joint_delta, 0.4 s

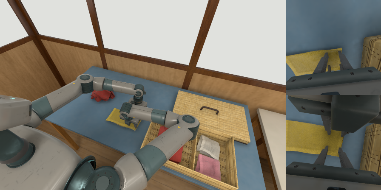R joints 78 33 -98 125 -117 85 -85, 504 -110 801, 19 0 -98, 0 -100 -1, 44. L joints 82 -1 -98 70 95 -84 -108, 577 -112 801, -19 0 -98, 0 -100 0, 44. Torso joints 665. Base. Camera 63 -366 1658, 64 26 -72, 38 -93 1

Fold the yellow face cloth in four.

R496501497497495496498501 L496498499494497502496501 B500500500
